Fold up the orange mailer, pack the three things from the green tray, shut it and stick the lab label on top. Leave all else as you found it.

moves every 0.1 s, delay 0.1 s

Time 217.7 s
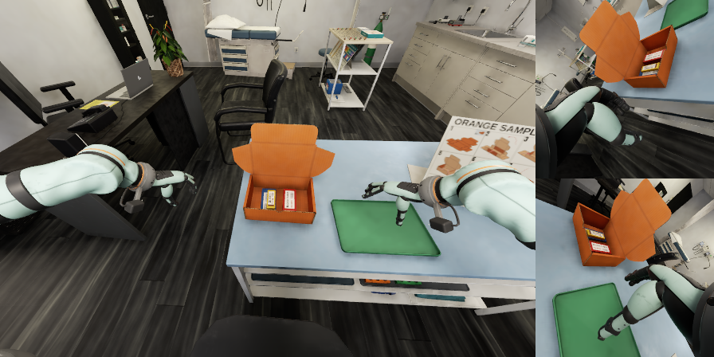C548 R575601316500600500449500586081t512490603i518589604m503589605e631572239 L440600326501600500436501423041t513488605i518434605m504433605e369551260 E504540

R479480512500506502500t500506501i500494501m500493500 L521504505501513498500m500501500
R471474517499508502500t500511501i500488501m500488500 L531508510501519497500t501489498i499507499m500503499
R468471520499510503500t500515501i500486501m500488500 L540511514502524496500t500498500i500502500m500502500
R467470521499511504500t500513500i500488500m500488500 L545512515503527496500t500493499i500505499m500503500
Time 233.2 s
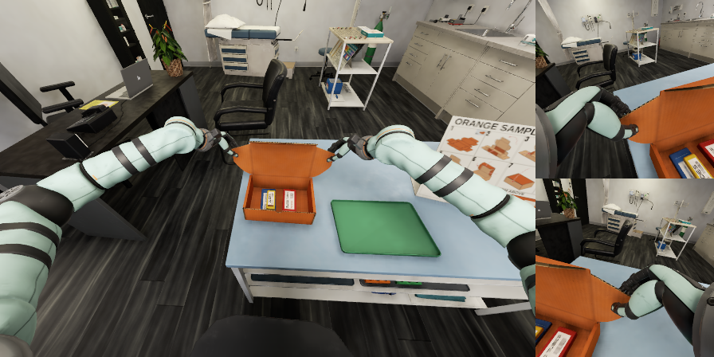C548 R551598365443581513522500598014t513526604i517553605m504552605e612572274 L471597372559581502503500400012t513474604i518450606m504449606e395566293 E504540

Rt500504500i500496500m500495500 Lt500496500i500506500m500506500
Rt500504500i500496500m500495500 Lt500496500i500506499m500506499
Rt500504500i500496500m500495500 Lt500496500i500504499m500505499
Rt500504500i500495500m500495500 Lt500496500
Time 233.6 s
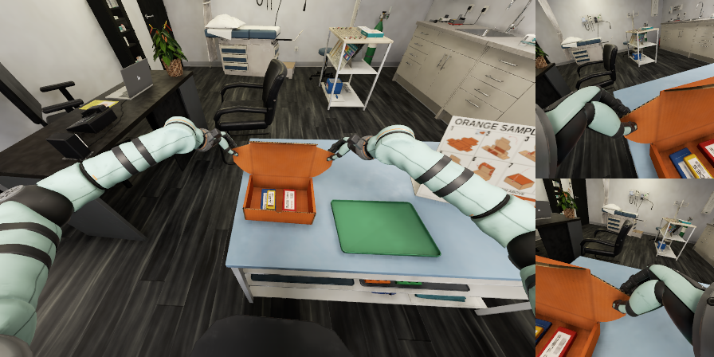C548 R551598365443581513522500598004t513531605i517548605m504547605e612572274 L471597372559581502503500400001t513470604i518457606m504456605e395566293 E504540

Rt499500500i500495500m500495500 Lt500496499i500503499m500501499
Rt500501500m500499500 Lt501491497i499506498m500502499
Rt501507498i500498499m500498499 Lt501486494i499510496m500504497
Rt501514495i500495497m500497497 Lm500505497
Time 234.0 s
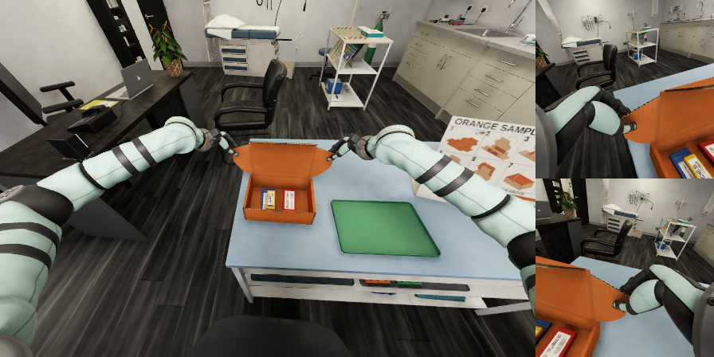C548 R551597365443581513522500598001t513530605i518544606m504545606e612572274 L471597372559581502503500400000t513469604i518458605m503456605e395566293 E504540

Rt502517493i499493496m500495497 Lt501486495i499511496m501506498
R500499499500501500500 L500498498m501506498
R500498498500505500500t502514494i499492496m500493497 L500498497500495500500
R500498497500510500500t502514495 L500499496500489500500
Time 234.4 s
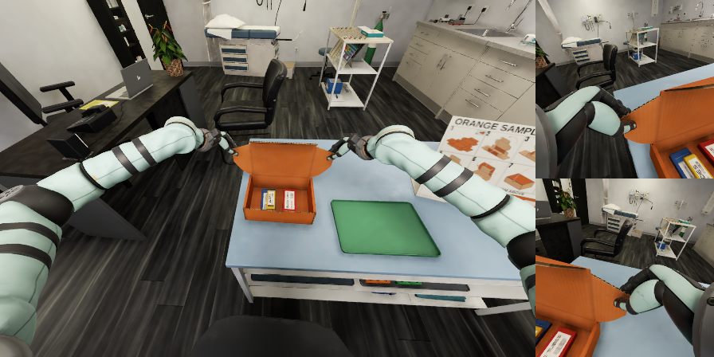C548 R551598365443581514524500597000t513534604i517544605m503545606e612572274 L471597372559581502504500400000t513469604i520459605m504457605e395566293 E504540

R499499496500514500500i500492497m501493497 L500499495500485500500t502484494i497508496
R499499495500516500500 L500498494500482500500
R498499494500517500500 L501498493500482500500
R497499492500517500500 L502499491500482500500
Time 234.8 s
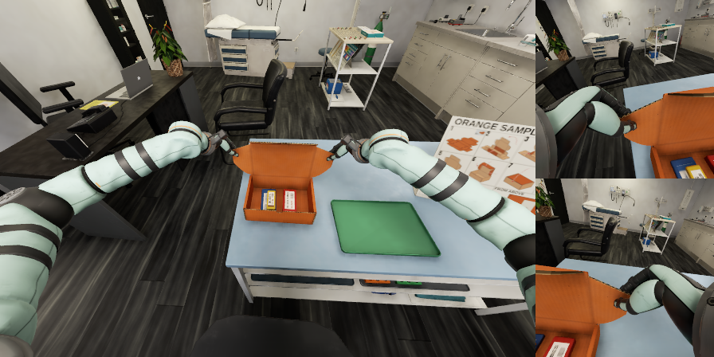C548 R551598364447581526544500590000t512533604i517543605m504546606e611575275 L471597371557581516528500404000t512469604i518459605m504456606e396568293 E504540

R495499488500516500500 L503499488500483500500
R492499486500515500500 L505498485500485500500
R489498485500514500500i499494497m500491495 L508498483500486500500t504486495m500508496
R487498485499512500500 L511498483500488500500
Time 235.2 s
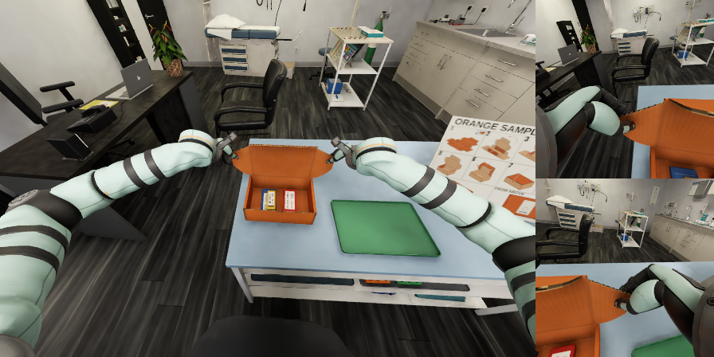C548 R549597359455581538565499576000t511534604i518543605m504547606e608578276 L472597366551581530551500414000t510467604i518459605m504454606e398571294 E504540

R484499487499511501500 L514499484499489500500t506488496i498510496m500510495
R483499489500510501500t504512495i500490496 L515499487499490500500
R485499492500508500500 L515499490500492500500
R487499494499505500500t501513495i500489496m500496498 L513499492500495500500
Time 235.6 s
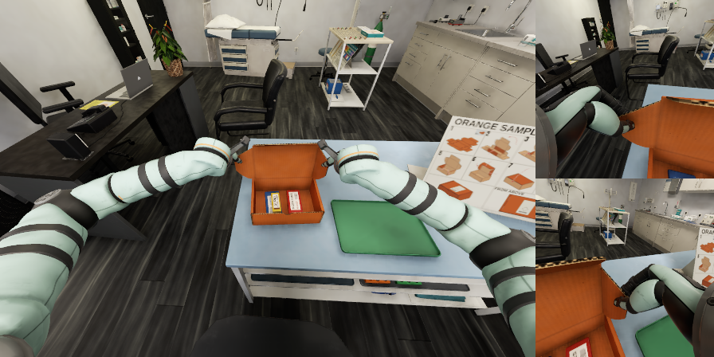C548 R544597355462580546577500564000t515534604i517547606m503543604e601582279 L476597361545581538565500424000t510467604i516458605m503455606e405574297 E504540

R490499496499502500500 L509499494499497500500t507487495
Rt497513495m500497499
Lm501505497
hold
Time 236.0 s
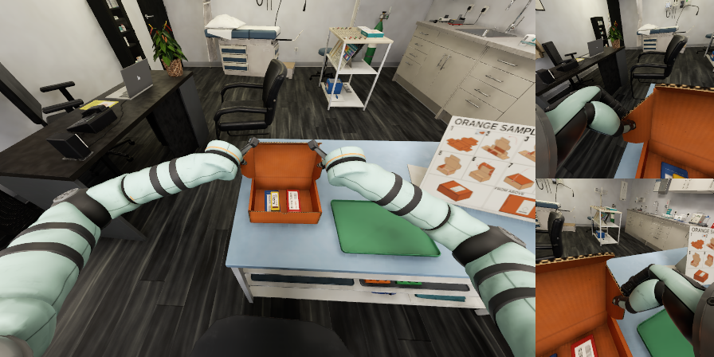C548 R542597354465581547580499561000t516535604i517548606m503542604e599583281 L479597359543581540568500427000t513468604i515457606m503458605e407575298 E504540

Rt497509497i500490497m501498499 L502500499t503490496i501510496m500503498
R499499500500497501500t499503499i500497499m500499500 L505500497t501496499i501503499m500501499
R502499500500495501500t500499500i500501500m500501500 L509499495500499500500t500501500i500499500m499500500e510509502
R503499501499493500500t500499500i500501500 L512499493t500501500i499499500m500498500e515513502
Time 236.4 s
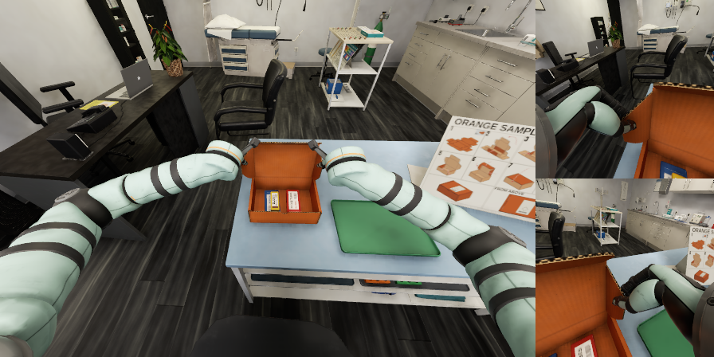C548 R542597354464581547578499562000t516534604i517549606m503543605e601582280 L480597359543581541568500427000t513469604i516456606m503458605e409577299 E504540

R503499502499494500500t500498500i500502500m500502500 L514500493499498500500t500502500i499499500m500498500e517513502
R498499503500498500500t500498500i500502500m500503500 L515500497499497500500t500502500i499499499m500497500e521513503
R491499503500502500500t499495500i500505499m500508500 L515500500500495500500t500506500i499494499m500493500e524513503
R488499503500504500500t498495500 L514501501500495500500i501491499m500492500e523511503
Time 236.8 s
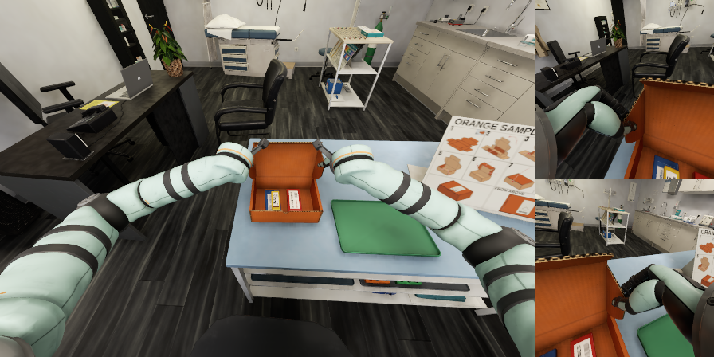C548 R542597355462581544575500566005t516532604i517552606m503545604e600581281 L485597357541581542572500430004t513471604i514452606m503455605e417582300 E504540

R489499502500504500500i501502499m500506501 L511500502499497500500t500504500i503493498e519508502
R493499501t498497500i501499499 L507500501t500500501
Ri501497499 L503500499500500500500t500499500i503500498
Rt498499500 L501499498i502503499
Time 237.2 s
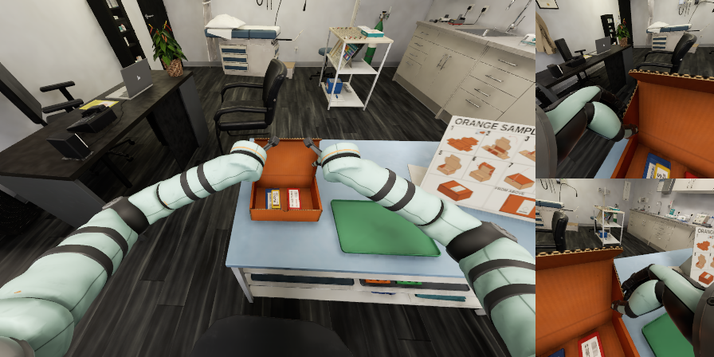C548 R539597356464581546578500562015t514527604i517556605m503552605e597582283 L489597358539581544575500434017t513475605i517442604m503448605e423584300 E504540

Rt499503500i501500500m500497500 Lt500496499i502496500m500502500
Rt499505500m500495500 Lt500495500i501496501m500504501
Rm500495500 Li500497501
Rt500504500m500495500 Lt500496500i499498501m500499500
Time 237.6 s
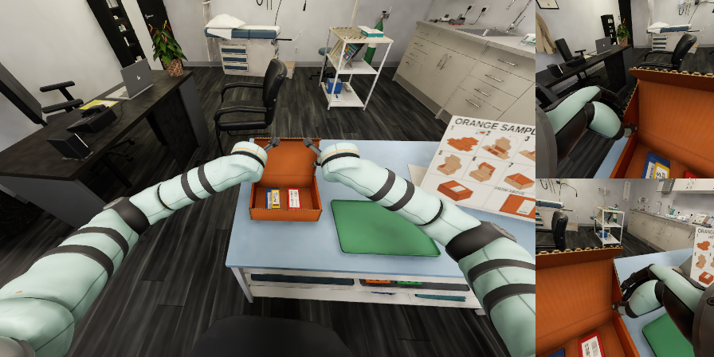C548 R539597356464581546578500562011t513529604i518557605m503549605e596582283 L489597358539581544575500434015t513471604i518439605m503449606e423584300 E504540

Rt500504500i500499500m500495500 Lt500496500
Rt500505500m500495500 Lt500496500i500499500
Rt500503499i499497499m501498499 Lt500496500
Rt501510496i499492498m501496497 Lt500496500
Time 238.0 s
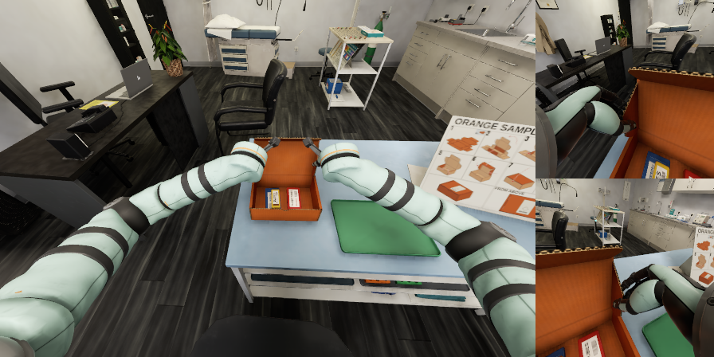C548 R539597356464581546578500562008t513532605i518558606m503546606e596582283 L489597358539581544575500433012t513467605i518437605m503448605e422584300 E504540

Rt502517492i499487496m501493495 Lt500498499i500502500m501502500
Rt501516493 Lt500495498i500505499m501503499
Rt501515493i500489497m501491495
R498498498t500514494m501490495 Lt500495498i500506499m500504499
